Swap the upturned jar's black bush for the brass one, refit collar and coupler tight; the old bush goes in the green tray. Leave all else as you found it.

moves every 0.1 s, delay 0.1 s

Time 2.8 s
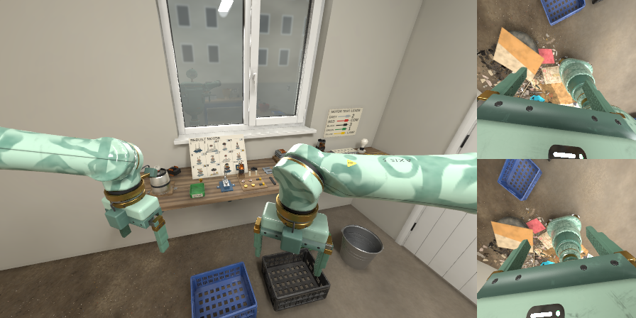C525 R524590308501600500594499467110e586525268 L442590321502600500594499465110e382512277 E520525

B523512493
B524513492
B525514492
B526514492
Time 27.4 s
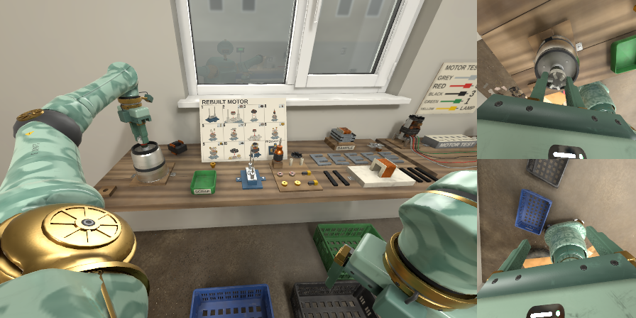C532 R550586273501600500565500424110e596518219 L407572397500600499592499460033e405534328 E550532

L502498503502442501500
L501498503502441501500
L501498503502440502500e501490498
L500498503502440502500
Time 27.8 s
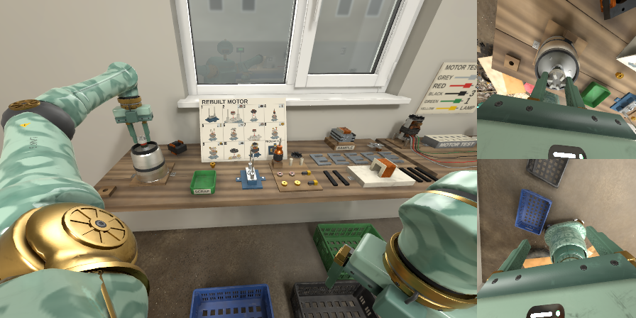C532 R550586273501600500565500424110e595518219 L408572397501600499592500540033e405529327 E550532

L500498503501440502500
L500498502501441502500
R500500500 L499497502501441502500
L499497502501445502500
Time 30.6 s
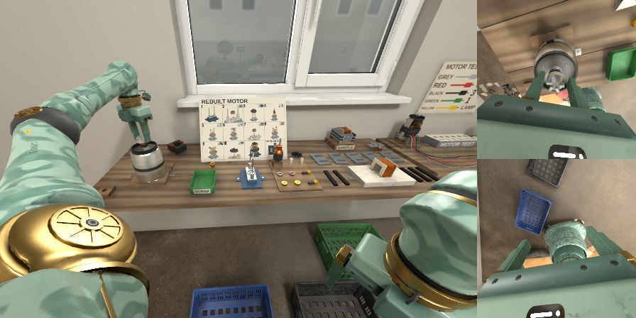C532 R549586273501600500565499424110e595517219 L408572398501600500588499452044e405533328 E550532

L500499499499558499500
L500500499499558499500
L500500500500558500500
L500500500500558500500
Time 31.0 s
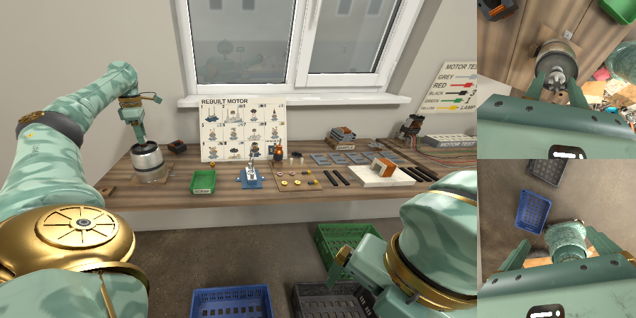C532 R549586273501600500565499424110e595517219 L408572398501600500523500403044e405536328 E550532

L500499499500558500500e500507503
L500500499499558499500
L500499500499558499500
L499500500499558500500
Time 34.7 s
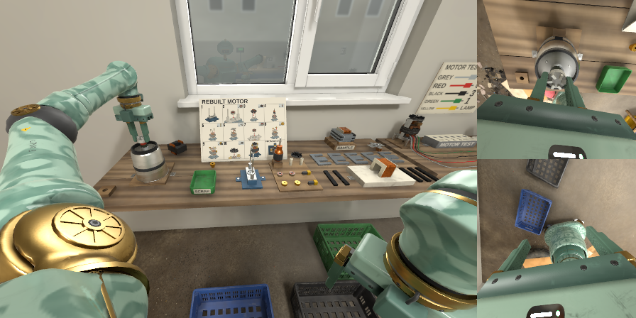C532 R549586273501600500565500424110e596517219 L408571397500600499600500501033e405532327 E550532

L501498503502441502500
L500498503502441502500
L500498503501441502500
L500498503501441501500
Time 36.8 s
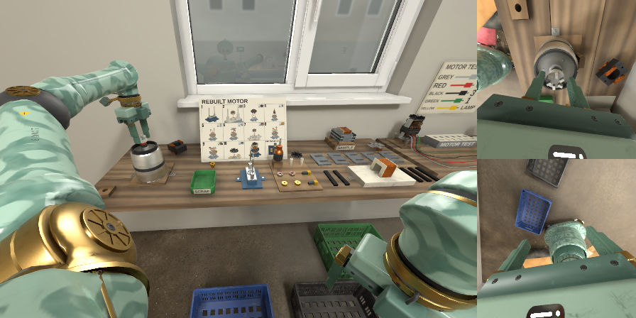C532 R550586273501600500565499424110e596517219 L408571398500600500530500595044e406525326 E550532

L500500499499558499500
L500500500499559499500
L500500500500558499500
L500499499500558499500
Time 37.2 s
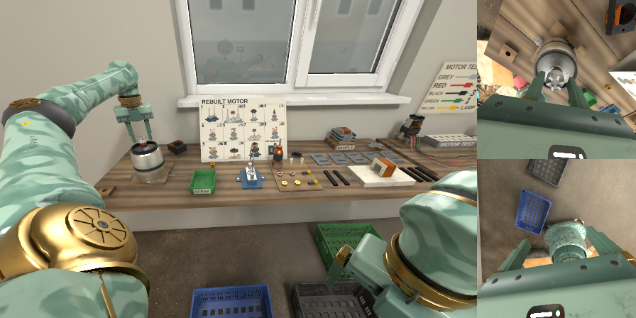C532 R550586273501600500565499424110e595517219 L408571398500600500591500542044e405530327 E550532

L500499499499558500500e501512503
L500500500499558500500
L500500500499558500500
L500500499499558500500
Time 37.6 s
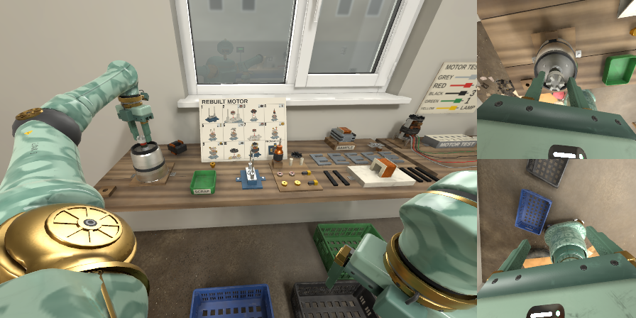C532 R550586273501600500565499424110e595518219 L408571398500600500592500461044e405535328 E550532

L500499499500558499500
L500500499500558499500
L500500500499558500500
L500499500499558500500
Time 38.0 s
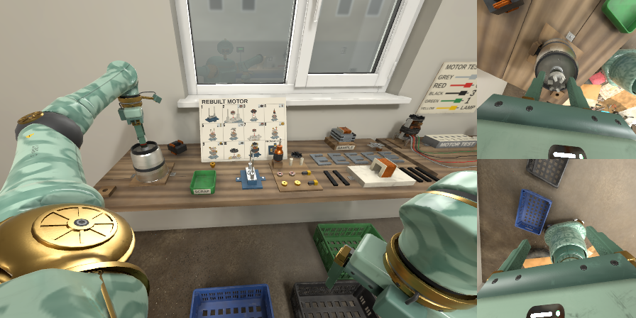C532 R550586273501600500565499424110e595518219 L408572398500600500533500406044e405536328 E550532

L500500500499558499500
L499499499500557499500e499505500
L499499499500558499500
L500499500500558500500
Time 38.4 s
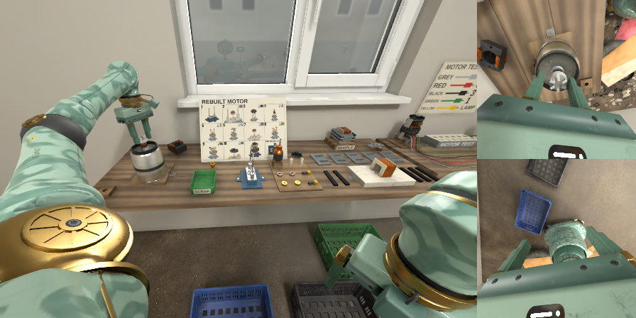C532 R550586273501600500565499424110e595517219 L408572398500600500452500412044e406538329 E550532

L500500500499558500500
L500500499499558500500
L500500499499559499500
L500499499499559499500
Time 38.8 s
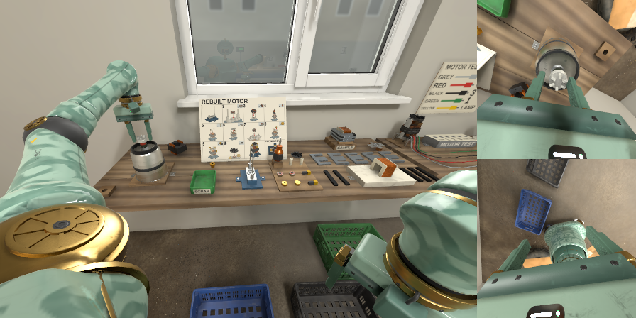C532 R549586273501600500565499424110e595517219 L408571398500600500403500476044e406538329 E550532

L500499500500554499500
L500500500500535500500
L499500499500514500500
L500499499
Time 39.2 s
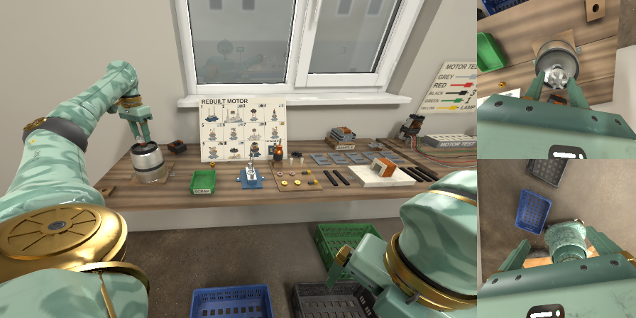C532 R549586273501600500565499424110e595517219 L408572398500600500411500545044e406539329 E550532

L500499500500499500460
L500499500500499500460
L500500500500500500460
L501500499500500500490
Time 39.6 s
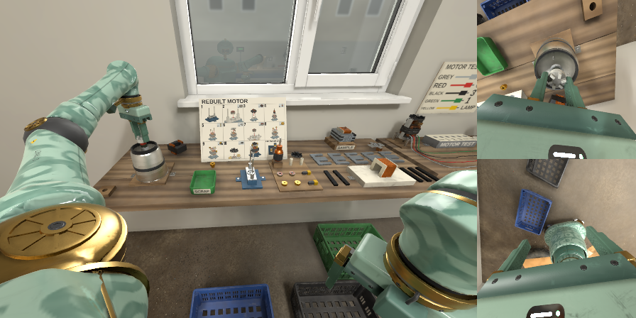C532 R549586273501600500565499424110e595517219 L408571398500600500411500547033e406539329 E550532

L501499499500496500490
L501499499500477500490
L501499499501456500500
L501499499501444500500
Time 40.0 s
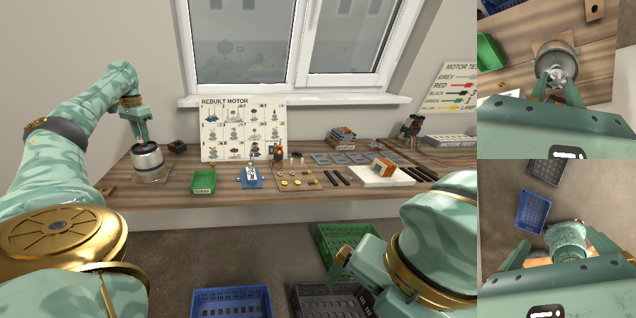C532 R550586273501600500565499424110e596517219 L408571398500600500407500536032e406539329 E550532

L502499499501441501500
L502499499501442501500e499501499
L502499499501441501500
L503499499501441501500
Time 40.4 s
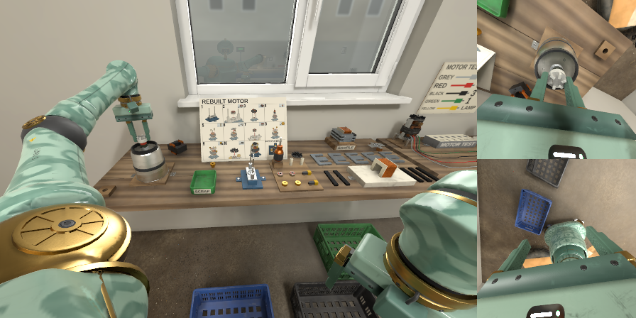C532 R550586273501600500565499424110e596517219 L407571398500600500410500457032e406538329 E550532

L503499499500440501500
L504499499500441500500
L504499500501441500500
L504499500501441500500
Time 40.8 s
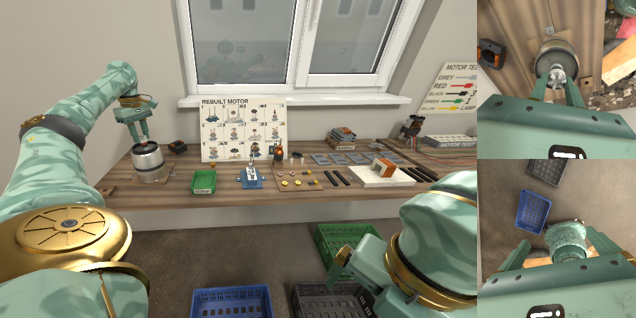C532 R550586273501600500565499424110e596518219 L407571398500600500471500404032e406537329 E550532

L504499501501440500500
L504499501501441500500e501500500
L504499502502441500500
L504499503502441500500
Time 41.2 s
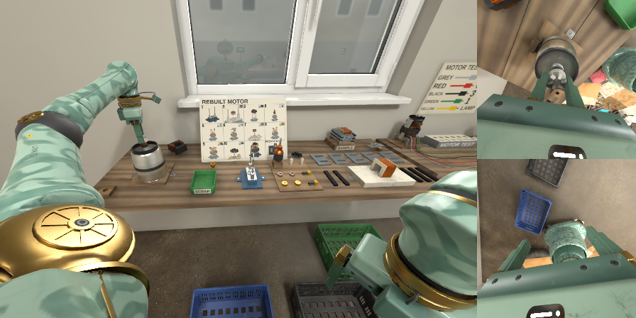C532 R550586273501600500565499424110e596518219 L407571397499600499551499414032e406536328 E550532

L504499503502441500500
L503499503502441501500
L503499504502441501500
L502499504503440502500
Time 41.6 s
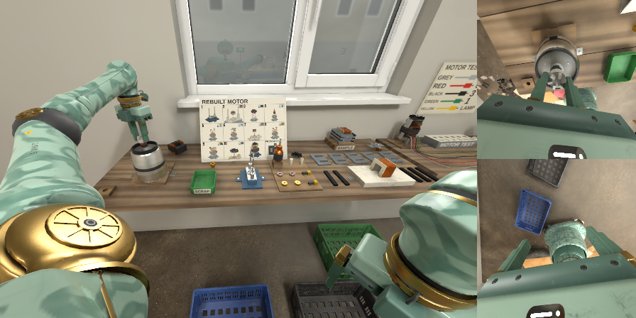C532 R550586273501600500565500424110e596517219 L407571397500600498598499479032e405534328 E550532

L501498503503441501500e498491497
L501498503502441501500
L501498503502441501500
L500498503502441502500
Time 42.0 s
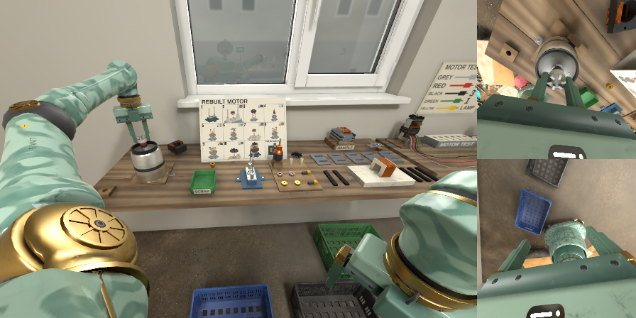C532 R550586273501600500565500424110e596517219 L408571397501600499581500559032e405530327 E550532

L500498502501441502500
L499498502501440502500
L499497502501444502500
L499497501501464501500
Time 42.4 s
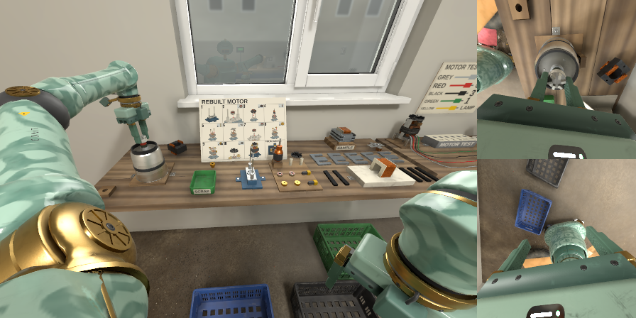C532 R550586273501600500565500424110e595517219 L408571398501600500511500599032e406523326 E550532

hold
L499497501500497501500
hold
hold
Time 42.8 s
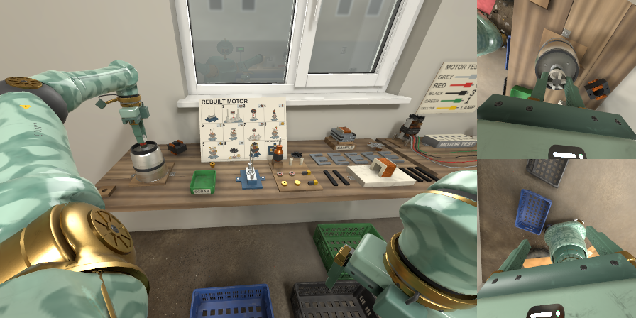C532 R549586273501600500565499424110e595517219 L408571398501600500479501598032e407521326 E550532

L499497501501500500512
hold
L499498500
hold
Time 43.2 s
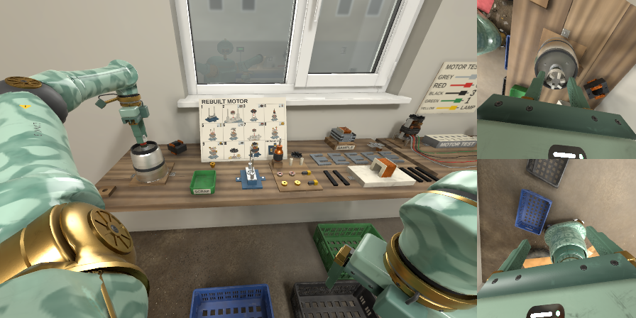C532 R550586273501600500565499424110e595517219 L408571398501600500479500598044e407520325 E550532

L500500499500503501500
L500500499499523500500
L500500499499544500500e495517502
L500500500499556499500
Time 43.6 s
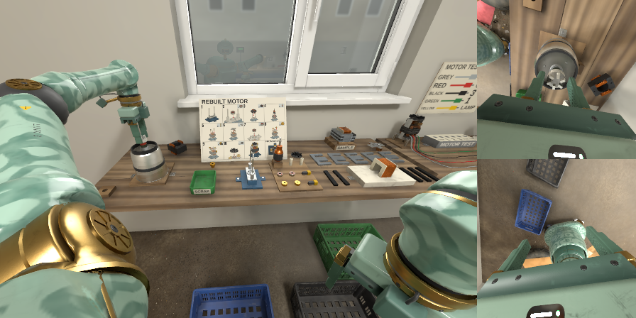C532 R550586273501600500565500424110e595517219 L408571398500600500500500600044e407521326 E550532

L500500500500558499500
L500500500500558499500
L500499499499558500500
L500499499499558500500
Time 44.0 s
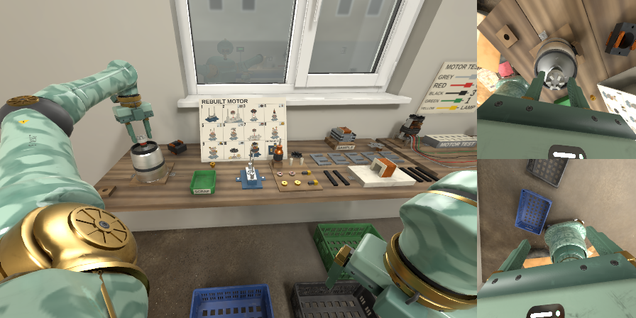C532 R549586273501600500565500424110e595517219 L408571398501600500574499568044e405528326 E550532

L500500500499558500500
L500500500499558499500
L500500499499558499500
L500500499500558499500
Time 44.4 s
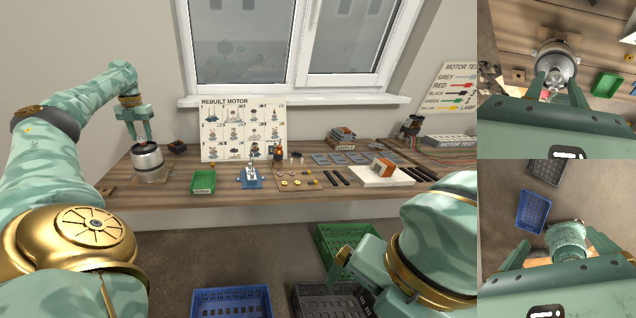C532 R550586273501600500565499424110e595517219 L408571398500600500600500491044e405533328 E550532

L500500499500558500500
L500499499499558500500
L500499500499558500500e502508502
L500500500499558499500
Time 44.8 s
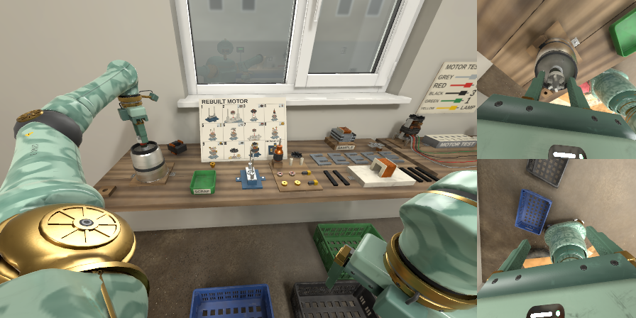C532 R550586273501600500565499424110e595517219 L408571398500600500560500420044e405535328 E550532

L500500500500558499500
L500500499500558500500
L499499499500558500500
L500499499499558499500
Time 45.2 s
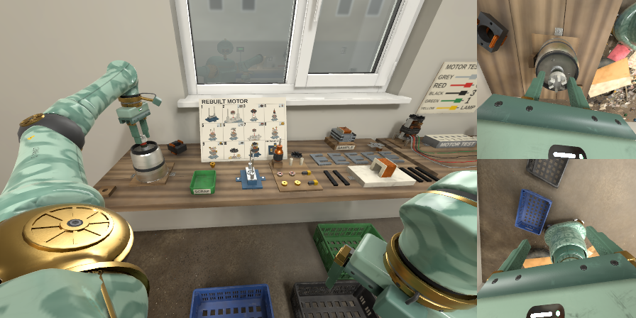C532 R550586273501600500565499424110e595517219 L408571398500600500482500402044e405537328 E550532

L500499500499558499500
L500499500500558500500
L500500500500558500500
L500500499499558500500
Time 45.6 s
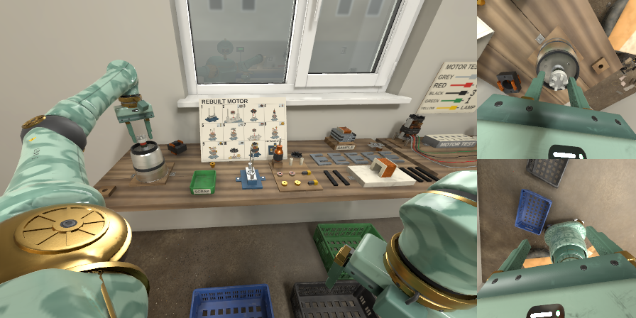C532 R550586273501600500565499424110e595517219 L408571398500600500415500448044e406538329 E550532

L500500499499558499500
L500499499499558499500
L499499500500554499500
L500499500500535500500
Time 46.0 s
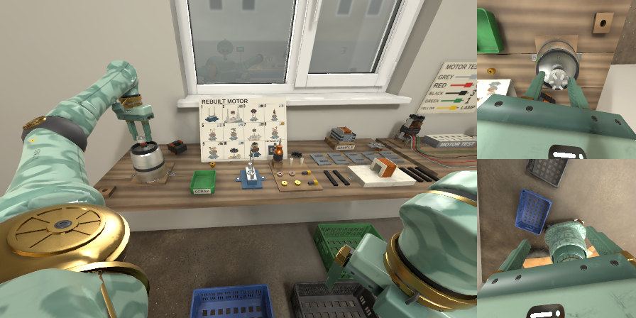C532 R550586273501600500565499424110e595517219 L408571398500600500404500527044e406538329 E550532

L500500500500513500500
hold
L499499499500500500460
L500499499500500500460
L500499499500500500460
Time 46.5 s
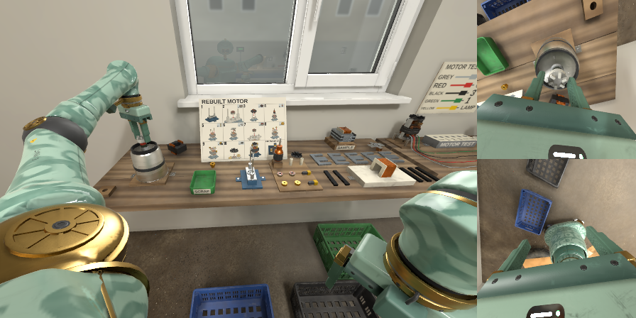C532 R550586273501600500565499424110e595517219 L408571398500600500412500547044e406538329 E550532

hold
hold
L501499500500500500490
L501499500500496499490
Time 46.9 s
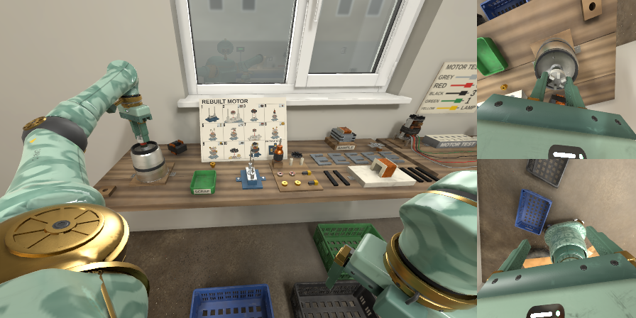C532 R550586273501600500565499424110e596517219 L408571398499600500412499547033e406538329 E550532

L501499500500478499490e501503501
L501499500501459500500
L501499499501449500500
L502499499501446500500
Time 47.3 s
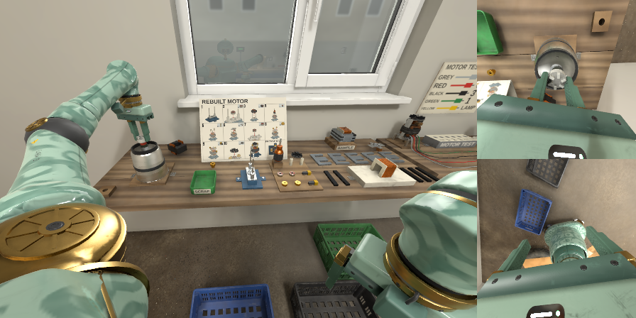C532 R550586273501600500565499424110e596517219 L408571398500600500401500511033e406539329 E550532

L502499499501445501500
L502499499501446501500
L503499499501446501500
L503499500500445500500
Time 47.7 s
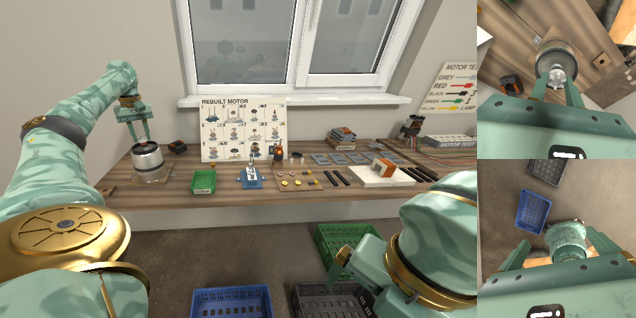C532 R550586273501600500565499424110e596518219 L407571398500600500421500438033e406538329 E550532

L503499500500445500500e502502501
L503499500501445500500
L504499500501446500500
L504499501501446500500
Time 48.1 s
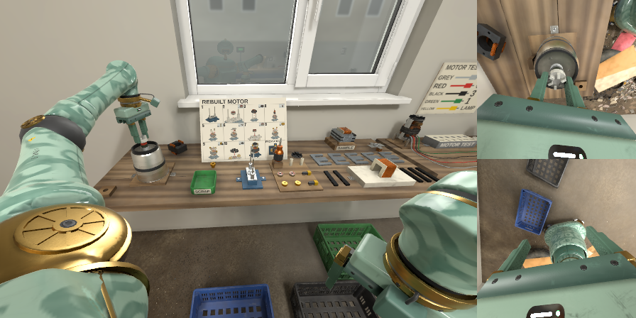C532 R550586273501600500565499424110e596518219 L407571398500600500487500401033e406538329 E550532

L504499501501446500500
L504499502502445500500
L504499502502445500500
L504499502502446500500
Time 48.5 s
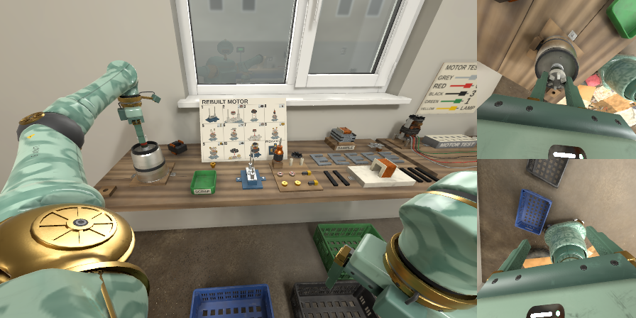C532 R550586273501600500565499424110e596518219 L407571397499600499560500420033e406536329 E550532

L503498503502446500500e500497498
L503498503502446500500
L503498503502446501500
L502498503503445501500
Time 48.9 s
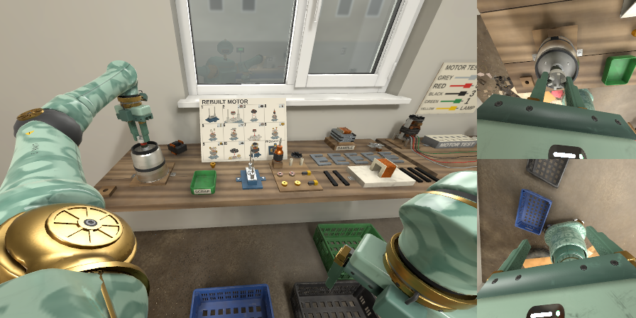C532 R550586273501600500565499424110e596518219 L408571397500600498599499483033e406534328 E550532

L502498503503445501500e498493497
L501498503502445501500
L501498503501445501500
L501498503501449502500
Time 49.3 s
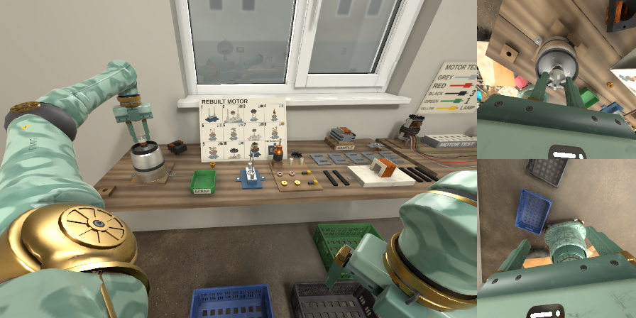C532 R550586273501600500565500424110e596518219 L408571397501600499582500557033e405531327 E550532

L500498502501467501500
hold
hold
hold
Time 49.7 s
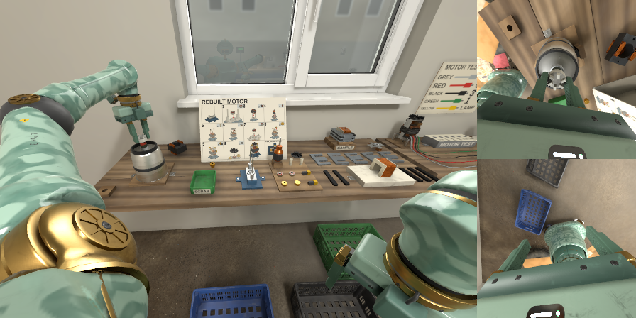C532 R550586273501600500565500424110e595517219 L408571397501600499554501584033e406528327 E550532

L500492502
L500484500
L500478493501504500500
L501476482501509501500
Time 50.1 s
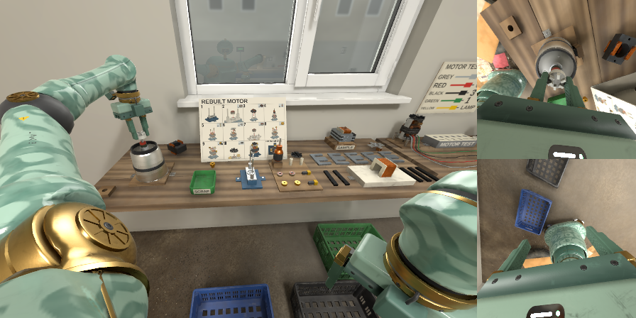C532 R549586273501600500565499424110e595517218 L408567397500600500555500584033e406527327 E550532

L502478469500513500500
L502485458499515500500
L502502455499516499500e471494461
L502520457499516499500e472506463
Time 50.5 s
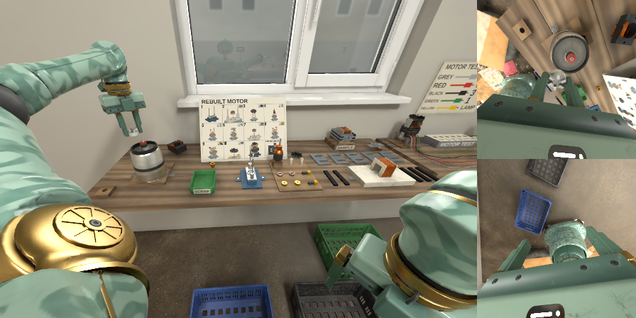C532 R549586273501600500565499424110e595517219 L409560384499600501569500572033e399519316 E550532

L502536466499516499500e477515471
L502546474498517500500e482520479
L501550481499518500500e486524486
L500552486499518500500e489525489
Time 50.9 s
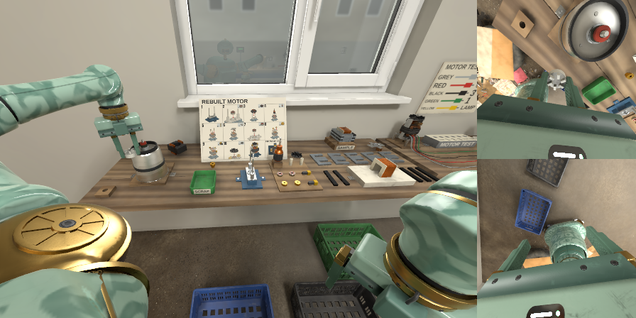C532 R550586273501600500565500424110e595518219 L410576371500600500584500554033e389525303 E550532

L500552490499517500500e493524494
L501553493500517500500e495523497
L500551496500517500500e497521500
L500545497500515500500e499518502
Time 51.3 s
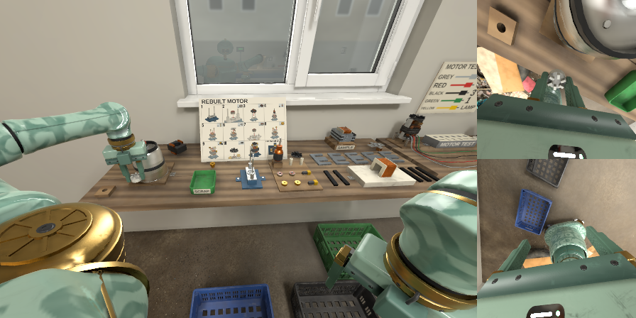C532 R549586273501600500565500424110e595517219 L410598367500600500595500531033e385534300 E550532

L500534498500511500500
L500522499500507500500
L499513499
L499508500
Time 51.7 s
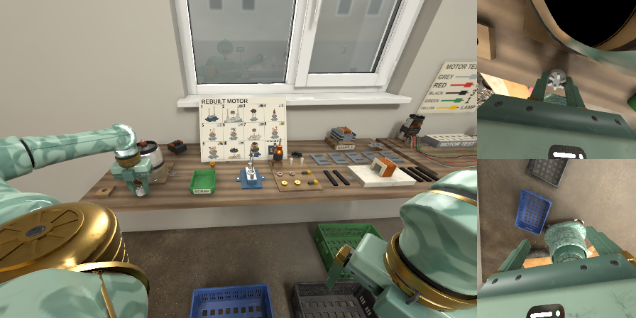C532 R549586273501600500565500424110e595517219 L410611367500600499599500517033e385540301 E550532

hold
hold
L500500499
hold
hold
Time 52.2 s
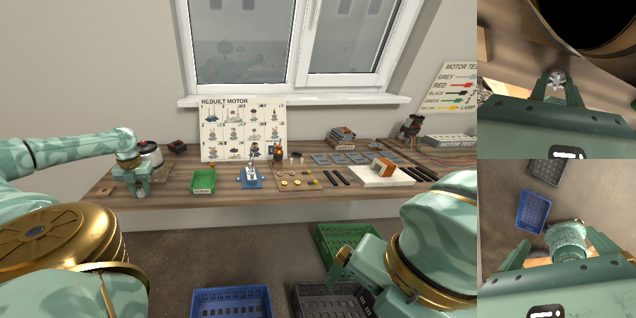C532 R549586273501600500565499424110e595517219 L410613367500600500598500517033e385540302 E550532

hold
L500501500
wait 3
L500502500500500500513
hold
L500500500
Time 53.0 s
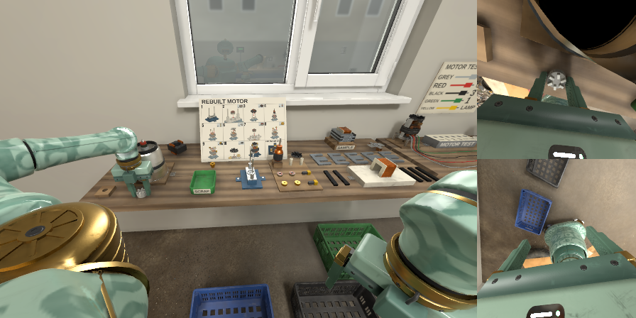C532 R549586273501600500565499424110e595517219 L410613367500600499598500517046e385540302 E550532

hold
L500494500
L500482500
L500469500e498494495
L499458501e499491496
